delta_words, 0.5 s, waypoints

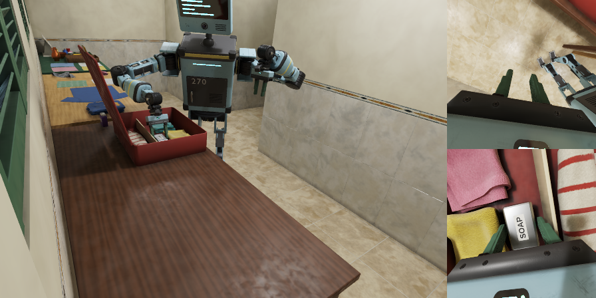R -310 616 1321, 18 94 -29, -84 0 -54, 64. L 214 359 1401, -5 100 -5, -74 -1 67, 36. Base. Camera 654, 3 45 89, 100 -6 0

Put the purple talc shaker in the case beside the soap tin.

R left 19 up 86 away 23 tipaway 0 L right 0 B500500500
